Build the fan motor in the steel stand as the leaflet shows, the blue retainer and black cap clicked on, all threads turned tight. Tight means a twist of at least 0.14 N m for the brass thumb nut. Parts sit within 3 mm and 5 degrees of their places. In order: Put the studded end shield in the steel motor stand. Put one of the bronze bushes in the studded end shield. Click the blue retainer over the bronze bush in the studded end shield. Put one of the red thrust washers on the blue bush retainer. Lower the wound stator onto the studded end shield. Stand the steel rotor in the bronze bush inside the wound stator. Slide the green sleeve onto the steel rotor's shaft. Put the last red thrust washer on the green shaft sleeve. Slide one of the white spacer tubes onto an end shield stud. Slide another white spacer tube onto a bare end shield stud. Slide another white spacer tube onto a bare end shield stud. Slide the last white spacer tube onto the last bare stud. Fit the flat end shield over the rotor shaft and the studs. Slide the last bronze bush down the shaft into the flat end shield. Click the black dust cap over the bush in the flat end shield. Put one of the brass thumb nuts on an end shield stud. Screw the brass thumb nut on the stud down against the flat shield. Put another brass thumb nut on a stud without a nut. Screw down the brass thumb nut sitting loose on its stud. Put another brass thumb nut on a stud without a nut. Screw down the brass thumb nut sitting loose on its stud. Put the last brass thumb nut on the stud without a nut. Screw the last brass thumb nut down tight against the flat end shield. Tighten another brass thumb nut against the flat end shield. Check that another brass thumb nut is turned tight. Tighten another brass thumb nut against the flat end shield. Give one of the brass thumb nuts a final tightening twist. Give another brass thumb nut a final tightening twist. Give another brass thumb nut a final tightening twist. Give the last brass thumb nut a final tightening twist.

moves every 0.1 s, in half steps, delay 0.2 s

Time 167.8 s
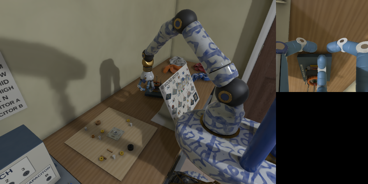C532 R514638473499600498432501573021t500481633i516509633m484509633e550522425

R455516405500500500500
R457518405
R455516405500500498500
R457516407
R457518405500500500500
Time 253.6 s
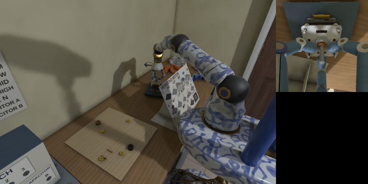C532 R538641525500600500573500568022t500481632i517510632m484509633e555551450

hold
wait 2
Rt500498503i502501503m498502502
Rt500484511i513508511m486509510
Rt500463516i533519516m467520516
Rt500449511i546527511m454527511
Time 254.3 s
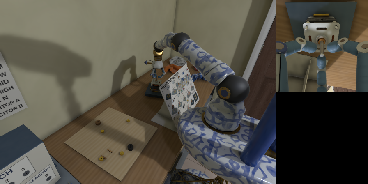C532 R538637525500600500573500568022t500481632i517510633m483509633e556549450

Rt500459504i541523503m460523503
Rt500473497i524514497
hold
Rt500495499
hold
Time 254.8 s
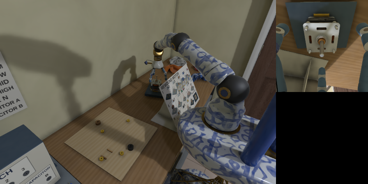C532 R538637525500600500573500568140t500423648i568539648m432539648e556549450

R500488498t500511500i495497500m504498499
R500468498t500513500i490494500m509495500
R495450486t500511499i490494500m509495499
R488444464t500507500i491494500m509495500
R480456438t500505500i490494500m509494500
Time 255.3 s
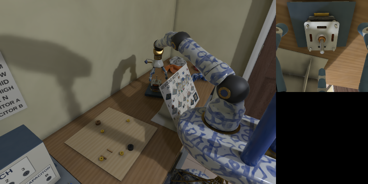C532 R538634525500600500573500568132t500428647i565538647m435538647e556547449

R473482415t500505500i490494500m510494500
R470500404t500505500i490495500m510494500e471440433
R468506402t500506500i490494500m510495500
R466506401t500507500i490494500m510494500
R466506401t500508500i490494500m510494500
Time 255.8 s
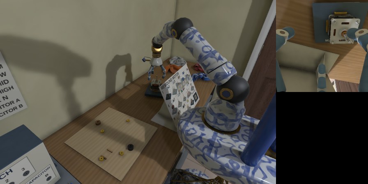C532 R533626510499600501573500568105t500437647i551529647m448530647e551529434

R469506400t500509500i490494500m510494500
R468506402t500509500i489494500m510494500
R466506401t500508500i489494500m511494500
R466506401t500510500i489494500m511494500
R468506402t500512500i495497500m505497500
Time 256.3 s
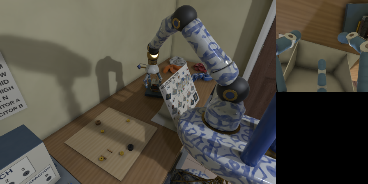C532 R524627482500600501573499568075t500449647i536521647m463521647e547517417

R469506400t500512500i496498500m505497500
R467506399t500513500
R466506403t500503499i494497498m506497498
R468506404t500502500i499499500m501499500
R470506402t500503500
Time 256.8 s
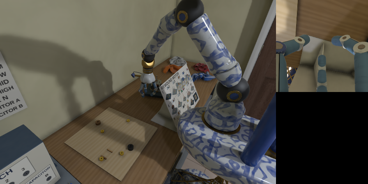C532 R514629451500600501573499568044t500467647i525515647m475515647e546511401

R469506400
R467506399498498501500
R466508401
R468508402498500500500
R468506404
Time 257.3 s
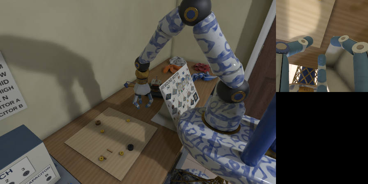C532 R506631427500600501573499568039t500472647i523513647m476514647e546508387

R466506401
R468512402
R470524404
R471542415
R477562433
